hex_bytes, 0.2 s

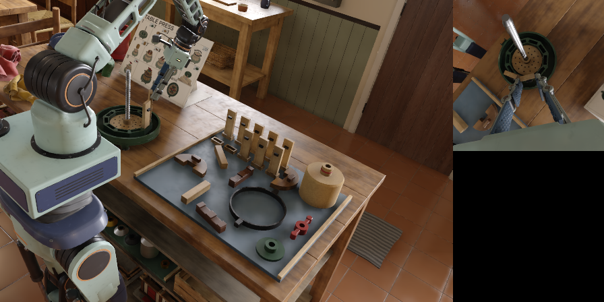R -155 655 1271, -40 91 -11, -26 0 96, 34. Base. Camera 830, 8 56 82, 99 -15 0

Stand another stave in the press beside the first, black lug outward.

7D7805870800800800FFF800800800
